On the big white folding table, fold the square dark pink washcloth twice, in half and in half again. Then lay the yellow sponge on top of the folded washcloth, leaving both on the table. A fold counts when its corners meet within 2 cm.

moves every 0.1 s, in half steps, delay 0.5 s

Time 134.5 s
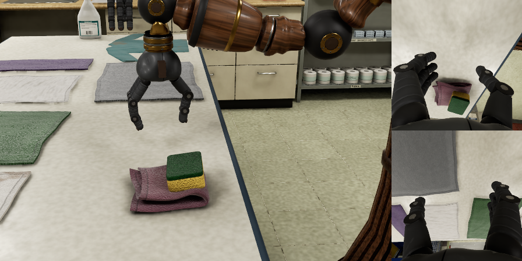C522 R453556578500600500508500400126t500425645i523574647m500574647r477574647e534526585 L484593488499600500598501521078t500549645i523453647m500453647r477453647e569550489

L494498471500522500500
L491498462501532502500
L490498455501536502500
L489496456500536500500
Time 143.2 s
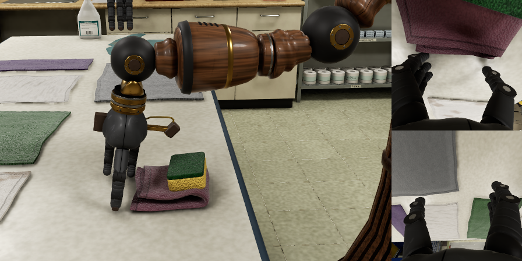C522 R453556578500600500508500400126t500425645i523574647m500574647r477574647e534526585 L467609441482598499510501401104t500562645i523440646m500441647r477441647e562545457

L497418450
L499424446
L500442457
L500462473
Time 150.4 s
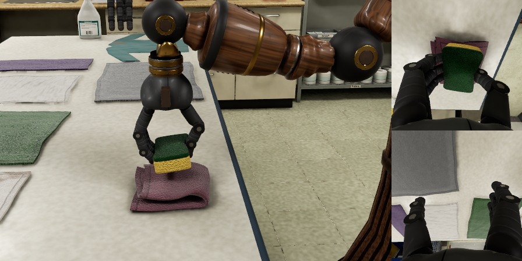C522 R453556578500600500508500400126t500425645i523574647m500574647r477574647e534526585 L491596450500600501600500502047t500536645i523471647m500472646r477472646e574554459

L487520496
L488516495
L492512493
L494508492
L495506491
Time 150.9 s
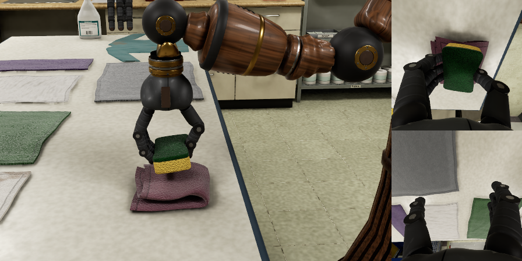C522 R453556578500600500508500400126t500425645i523574647m500574647r477574647e534526585 L490597449500600501600500502046t500536645i523472646m500472646r477472646e574554459

L496506493
L496506493
L495506494
L495506494
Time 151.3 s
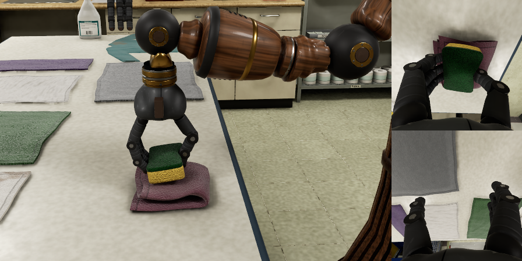C522 R453556578500600500508500400126t500425645i523574647m500574647r477574647e534526585 L487601448500600501600500502046t500536645i523472646m500472646r477472646e572553458

L497504495
L500502496
hold
hold
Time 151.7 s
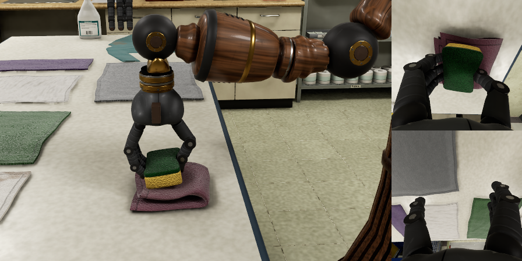C522 R453556578500600500508500400126t500425645i523574647m500574647r477574647e534526585 L486602446500600501600500502046t500536645i523472646m500472646r477472646e571552457

L500500500
L500498500
L500486500
L504472500
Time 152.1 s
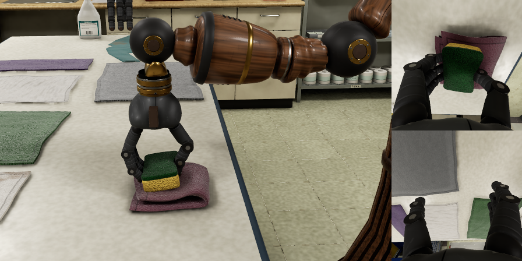C522 R453556578500600500508500400126t500425645i523574647m500574647r477574647e534526585 L486603445500600501600500502046t500536645i523472646m500472646r477472646e570551457

L520470494
L536478491
L547488487
L552498487
L537512490
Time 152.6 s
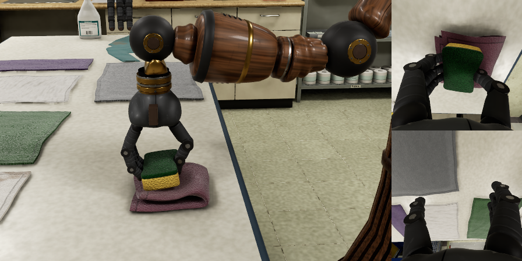C522 R453556578500600500508500400126t500425645i523574647m500574647r477574647e534526585 L485601445500600501600500502046t500536645i523472646m500472646r477472646e570551457

L520520494
L508522498
L503520501
L500512500
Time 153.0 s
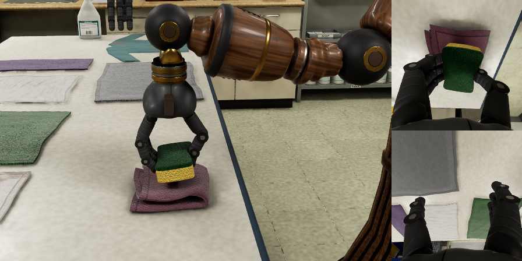C522 R453556578500600500508500400126t500425645i523574647m500574647r477574647e534526585 L493597443499600501600501502046t500536645i523472646m500472646r477472646e576554454

hold
hold
hold
hold
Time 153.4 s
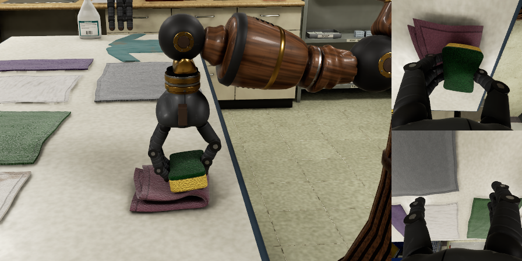C522 R453556578500600500508500400126t500425645i523574647m500574647r477574647e534526585 L498602442500600501600500502046t500536645i523472646m500472646r477472646e582557452

hold
L498498501
hold
hold
hold
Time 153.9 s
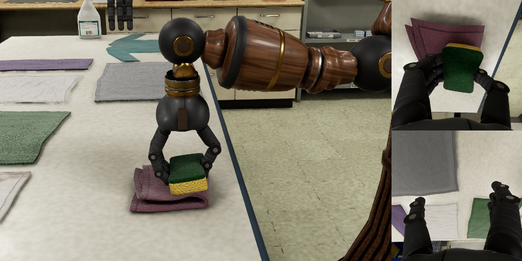C522 R453556578500600500508500400126t500425645i523574647m500574647r477574647e534526585 L498603442500600501600500502046t500536645i523472646m500472646r477472646e582557452

Lt500495500i500501500m500501500r500501500
Lt500503501i500493501m500493501r500493501
Lt500511501i500484501m500484501r500484501
Lt500513500i500482500m500482500r500482500
Lt500512499i500485499m500484499r500484499
Lt500507499i500492499m500492499r500492499
hold
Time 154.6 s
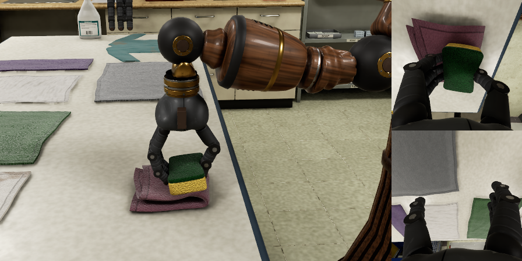C522 R453556578500600500508500400126t500425645i523574647m500574647r477574647e534526585 L497603442500600501600500502047t500536645i523471647m500471646r477471646e582557452

Lt500501500
hold
Li500501500
hold
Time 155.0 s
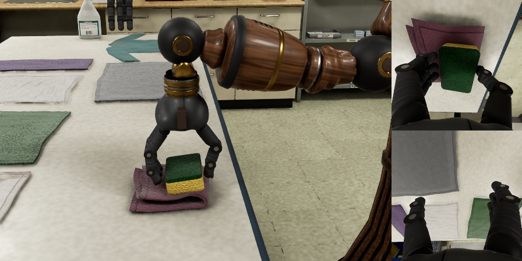C522 R453556578500600500508500400126t500425645i523574647m500574647r477574647e534526585 L497603442500600501600500502077t500548645i523453647m500453647r477453647e582557452

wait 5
L502488499
L502472499
L498456505500498500500
L496446513500496500500
L491456534500492500500
L483478563500486500500
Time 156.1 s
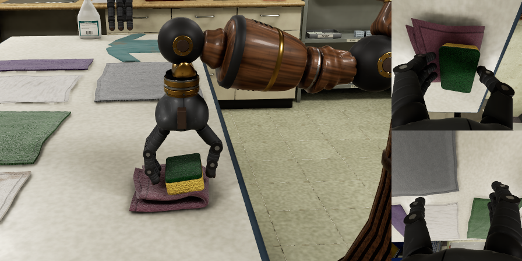C522 R453556578500600500508500400126t500425645i523574647m500574647r477574647e534526585 L497602442500600501600500502081t500550645i523452647m500452646r477452646e582557452

L477494582499482498500
L475500587499480498500
L477500586500480500500
L478500583500482500500
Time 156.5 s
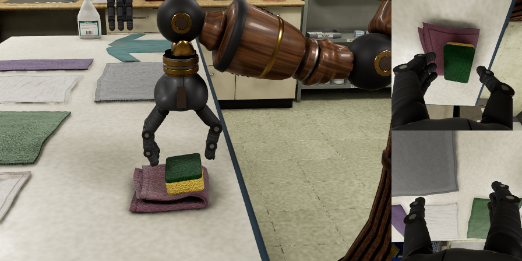C522 R453556578500600500508500400126t500425645i523574647m500574647r477574647e534526585 L497593444499600501600501505081t500550645i523452647m500452646r477452646e580556452

L480512571500484500500
L484532551501488502500
L491546530501494502500
L495554512500498500500
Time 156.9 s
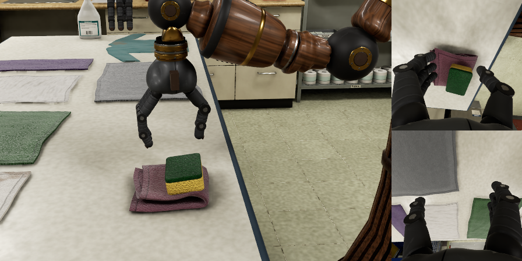C522 R453556578500600500508500400126t500425645i523574647m500574647r477574647e534526585 L492592461500600500598500518081t500550645i523452647m500452646r477452646e575555466

L498552501
L499544498
L500528500
L500510500
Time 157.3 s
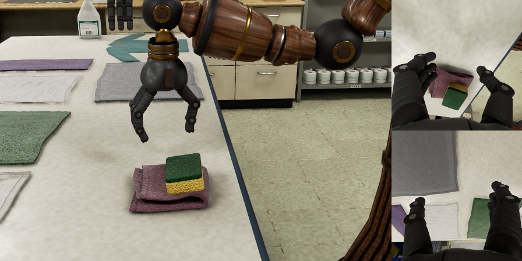C522 R453556578500600500508500400126t500425645i523574647m500574647r477574647e534526585 L488596475500600501596500529081t500550645i523452647m500452646r477452646e572554479

hold
hold
hold
L503502492
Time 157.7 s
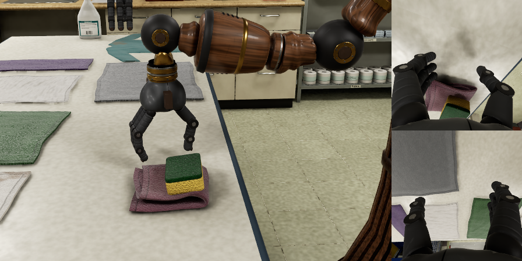C522 R453556578500600500508500400126t500425645i523574647m500574647r477574647e534526585 L487607476500600500596500529081t500550645i523452647m500452646r477452646e572554479

L503502485
L502500483
L501500484
L501500484
L502498486
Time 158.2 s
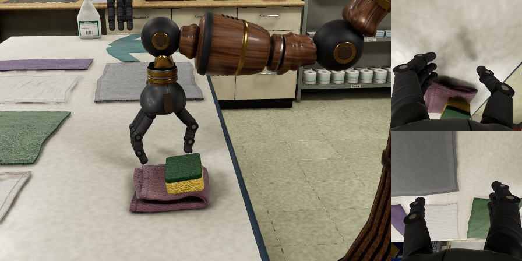C522 R453556578500600500508500400126t500425645i523574647m500574647r477574647e534526585 L487607476500600500596500529081t500550645i523452647m500452646r477452646e573554479

L500494487
L501492488
L499490489
L498490488
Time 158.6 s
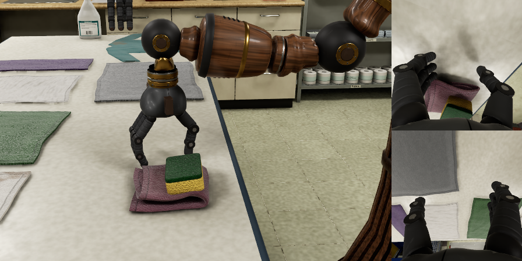C522 R453556578500600500508500400126t500425645i523574647m500574647r477574647e534526585 L487608472500600500596500529081t500550645i523452647m500452646r477452646e573555476

L497492486
L497498486
L498502488
L498504488
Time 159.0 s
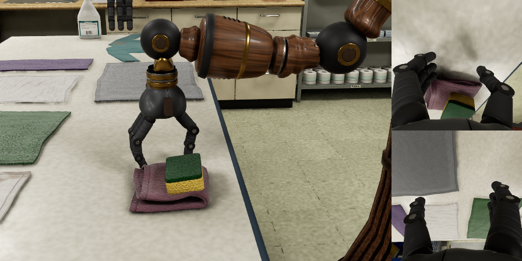C522 R453556578500600500508500400126t500425645i523574647m500574647r477574647e534526585 L487607469500600500596500529081t500550645i523452647m500452646r477452646e573555474

L500504487
L501504488
hold
hold
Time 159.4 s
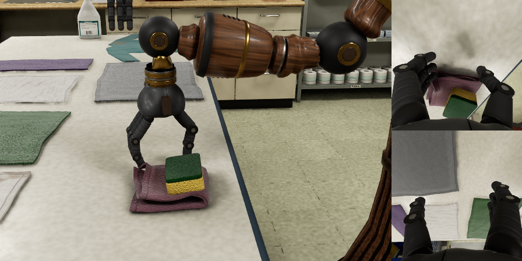C522 R453556578500600500508500400126t500425645i523574647m500574647r477574647e534526585 L487606466500600500596500529081t500550645i523452647m500452646r477452646e572554472

L500500500
hold
L501500502
L501500506
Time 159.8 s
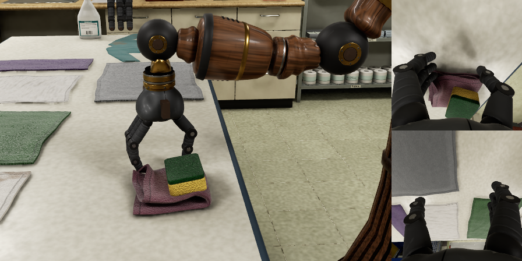C522 R453556578500600500508500400126t500425645i523574647m500574647r477574647e534526585 L486607464500600500596500529081t500550645i523452647m500452646r477452646e572554470

L500500513
L500500518
L500498518
L499498521
L500498522
L500490527
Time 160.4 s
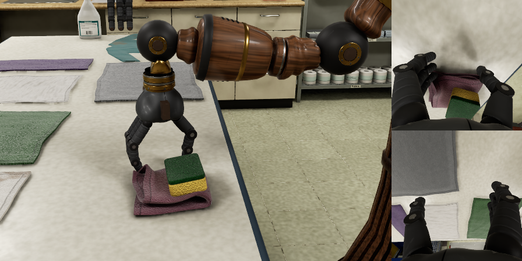C522 R453556578500600500508500400126t500425645i523574647m500574647r477574647e534526585 L486607464500600500596500529081t500550645i523452647m500452646r477452646e572554471

L501478533
L502468539
L502464539
L501468533
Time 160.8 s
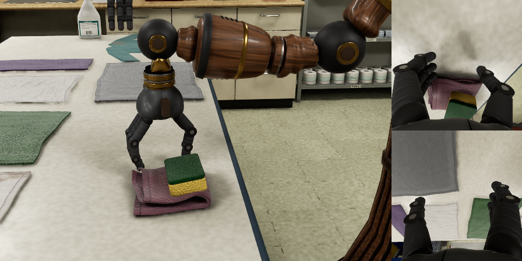C522 R453556578500600500508500400126t500425645i523574647m500574647r477574647e534526585 L486607468500600500596500529081t500550645i523452647m500452646r477452646e572554473

L501476524
L502488512
hold
L500500500
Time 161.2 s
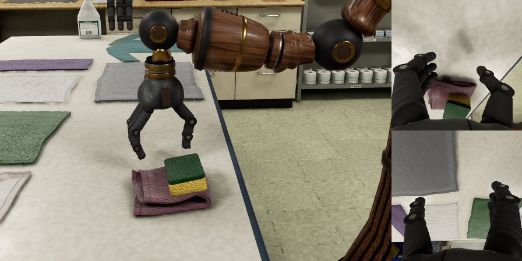C522 R453556578500600500508500400126t500425645i523574647m500574647r477574647e534526585 L486603475500600500596500529081t500550645i523452647m500452646r477452646e572554479

hold
L500496500
L498480496
L496466493500502500500
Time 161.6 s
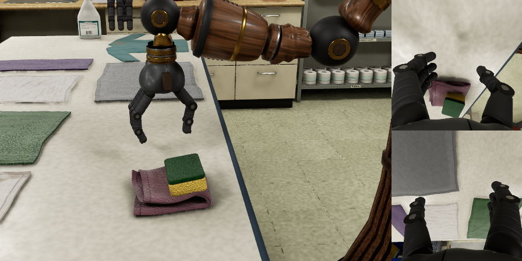C522 R453556578500600500508500400126t500425645i523574647m500574647r477574647e534526585 L486598481500600500596500529081t500550645i523452647m500452646r477452646e571553483

L493464481500514500500
L487472471498528501500
L487484466498534501500
L489494465500536500500
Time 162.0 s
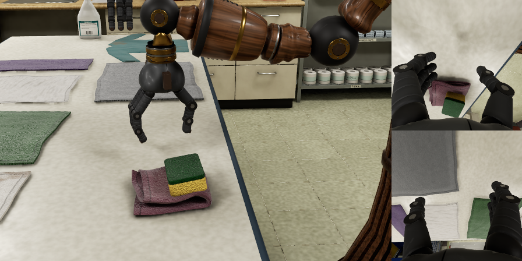C522 R453556578500600500508500400126t500425645i523574647m500574647r477574647e534526585 L486597481500600500596500529081t500550645i523452647m500452646r477452646e571553483

L487498466500536500500
L488500468499536503500
L490500467499536503500
L490498467498536501500
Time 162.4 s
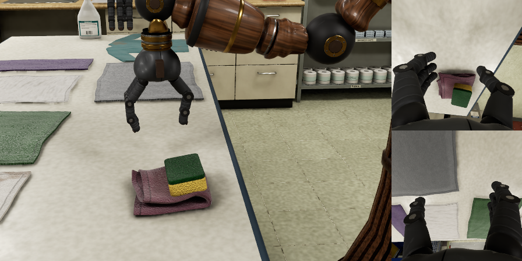C522 R453556578500600500508500400126t500425645i523574647m500574647r477574647e534526585 L484591476499600500599501515081t500550645i523452647m500452646r477452646e568551481

L488498468498536501500
L487500466498536501500
L490500467498536501500
L490498467498536501500
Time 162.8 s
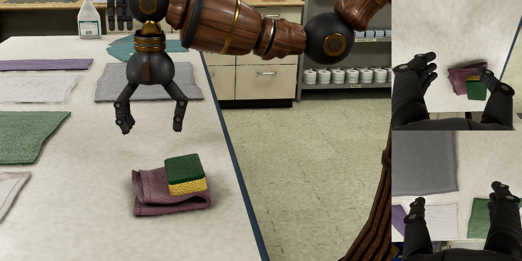C522 R453556578500600500508500400126t500425645i523574647m500574647r477574647e534526585 L481591469499600500599501488081t500550645i523452647m500452646r477452646e566550475

L488498468499536503500
L487498466501536502500
L489498465500536500500
L489498465498536501500
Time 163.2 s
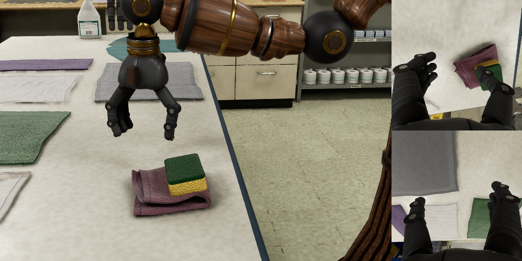C522 R453556578500600500508500400126t500425645i523574647m500574647r477574647e534526585 L479591461498600499592501461081t500550645i523452647m500452646r477452646e564548469

L490500467498536501500
L490500467498536501500
L488498468498536501500
L488498468499536503500
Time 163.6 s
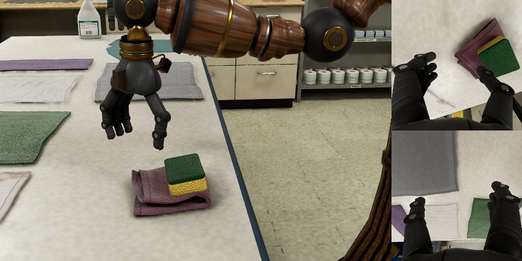C522 R453556578500600500508500400126t500425645i523574647m500574647r477574647e534526585 L476590454497600500578502437081t500550645i523452647m500452646r477452646e562546464

L490500467499536503500
L489500465498536501500
L489506465498536501500
L491516469498534501500
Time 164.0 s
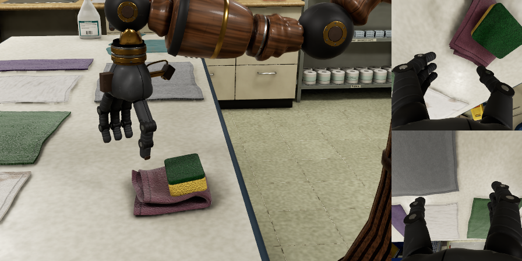C522 R453556578500600500508500400126t500425645i523574647m500574647r477574647e534526585 L473590446496600499557502418081t500550645i523452647m500452646r477452646e560544459

L493530477498526501500
L496542484500516500500
L502550490500508500500
L503546496
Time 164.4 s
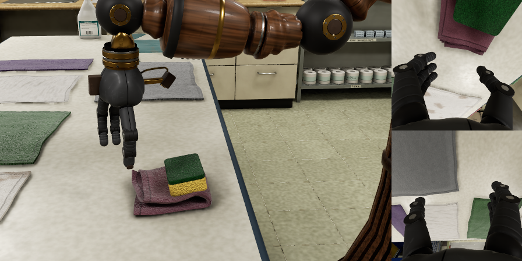C522 R453556578500600500508500400126t500425645i523574647m500574647r477574647e534526585 L471591439495600500533501406081t500550645i523452647m500452646r477452646e558541455

L501534506
L499518512
L499508516
L500504518
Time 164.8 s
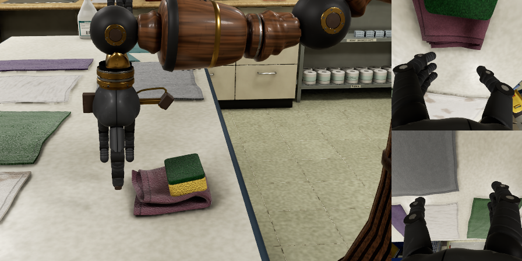C522 R453556578500600500508500400126t500425645i523574647m500574647r477574647e534526585 L469598434495600500516501401081t500550645i523452647m500452646r477452646e556538452

L498504517
L498506514
L499506512
L500508509
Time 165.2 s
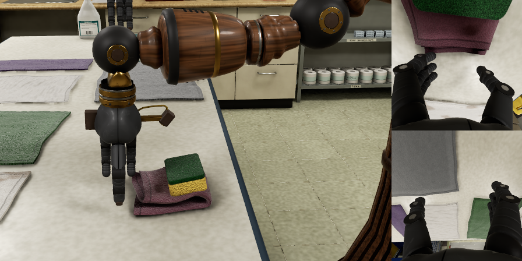C522 R453556578500600500508500400126t500425645i523574647m500574647r477574647e534526585 L469605436495600500516501401081t500550645i523452647m500452646r477452646e556538453

L499508507
L499506507
L499506507
L499506507
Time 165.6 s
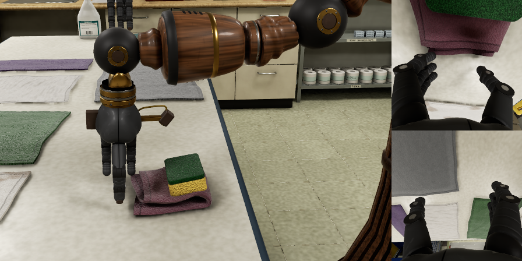C522 R453556578500600500508500400126t500425645i523574647m500574647r477574647e534526585 L469606439495600500516501401081t500550645i523452647m500452646r477452646e556538455

Li500499500
hold
L500502500
hold
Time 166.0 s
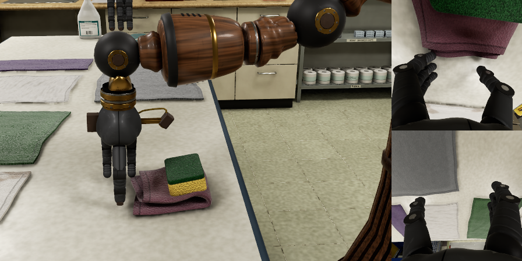C522 R453556578500600500508500400126t500425645i523574647m500574647r477574647e534526585 L469608441495600500516501401081t500550645i523452647m500452646r477452646e555538456

Li500498500
hold
L502500504
L502500508
L502502508
L504502507
L503500505
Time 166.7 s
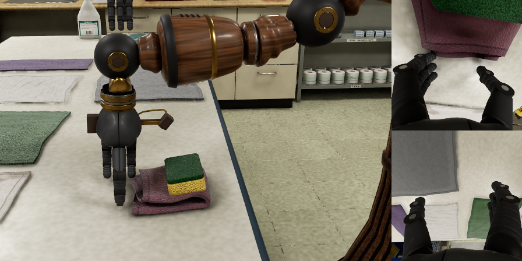C522 R453556578500600500508500400126t500425645i523574647m500574647r477574647e534526585 L468609441495600500516501401081t500550645i523453646m500452646r477452646e555538457

L503500505
Li500498501
L501502502
hold
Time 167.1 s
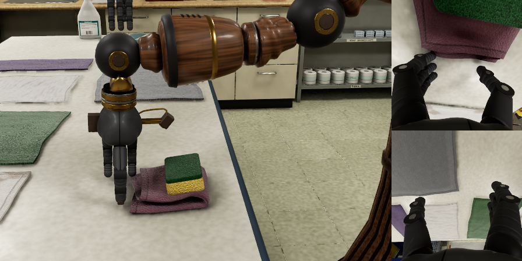C522 R453556578500600500508500400126t500425645i523574647m500574647r477574647e534526585 L469609443495600500516501401081t500550645i523452646m500452646r477452646e555538457

hold
L500496500i500499500
L497488499
L497482499
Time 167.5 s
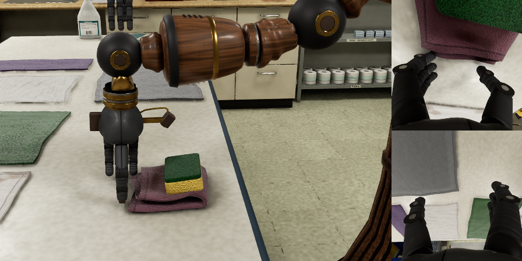C522 R453556578500600500508500400126t500425645i523574647m500574647r477574647e534526585 L469609444495600500516501401081t500550645i523451647m500452646r477452646e556539458

L497474499i500500499
L495460496
L492446488i500501500
L490434472
L492430454
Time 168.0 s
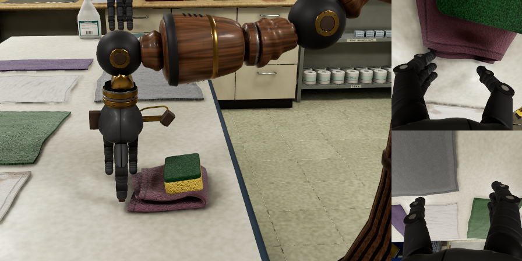C522 R453556578500600500508500400126t500425645i523574647m500574647r477574647e534526585 L469608444495600500516501401081t500550645i523451647m500452646r477452646e556539458

L493432447
L493440447
L495454460
L498470474
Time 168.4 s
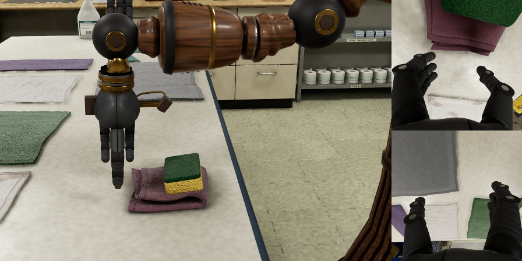C522 R453556578500600500508500400126t500425645i523574647m500574647r477574647e534526585 L468599442495600500516501401081t500550645i523451646m500452646r477452646e555538457

L499484489
L501494497
hold
hold
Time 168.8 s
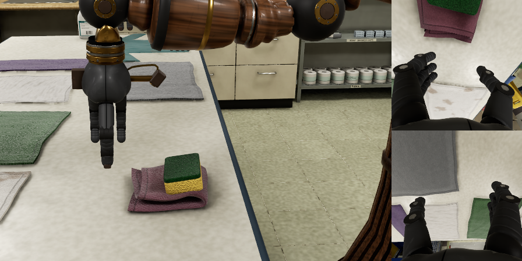C522 R453556578500600500508500400126t500425645i523574647m500574647r477574647e534526585 L466585432495600500516501401081t500550645i523452647m500452646r477452646e553533450

hold
L499512512499502503500
L496528527499504507500
L493548544498504510500
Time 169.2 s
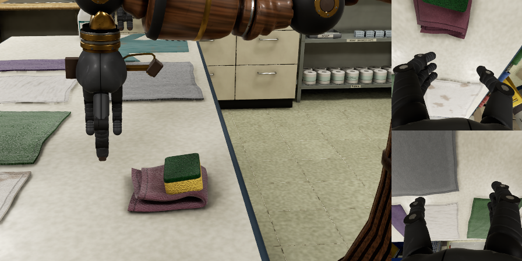C522 R453556578500600500508500400126t500425645i523574647m500574647r477574647e534526585 L465581428495600500516501401081t500550645i523452647m500452646r477452646e552531448

L492560554499504512500
L494566557499506512500
L494564550497504513500
L499554532
L503544514500502504500
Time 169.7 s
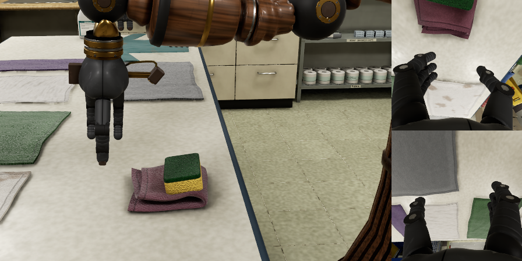C522 R453556578500600500508500400126t500425645i523574647m500574647r477574647e534526585 L465585432491600500514501401081t500550645i523452647m500452646r477452646e553533450

L505534504
L508526503
L510512502
L513506503
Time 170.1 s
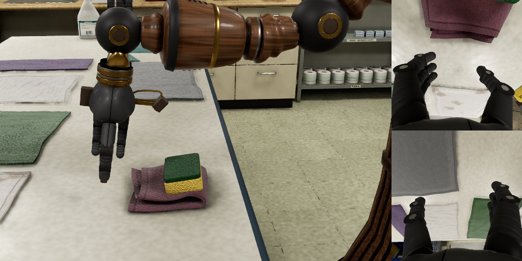C522 R453556578500600500508500400126t500425645i523574647m500574647r477574647e534526585 L463600444483599499511500401081t500550645i523452647m500452646r477452646e557540457

L511502503
L510502502
L507502501
L507502501
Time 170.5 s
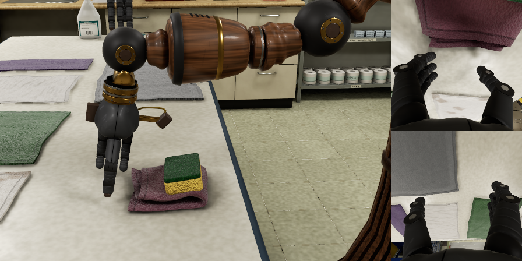C522 R453556578500600500508500400126t500425645i523574647m500574647r477574647e534526585 L464606445482598499510501401081t500550645i523452647m500452646r477452646e559542459

hold
L503500501
hold
hold
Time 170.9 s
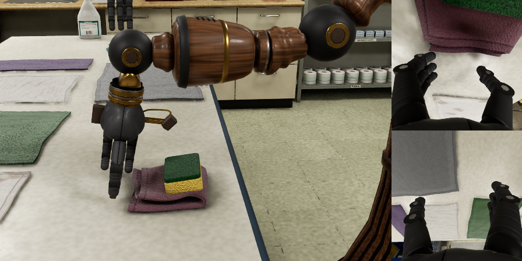C522 R453556578500600500508500400126t500425645i523574647m500574647r477574647e534526585 L466607445482598499510501400081t500550645i523452647m500452646r477452646e561544459

L504500500
L504502500
L504502500
hold
hold
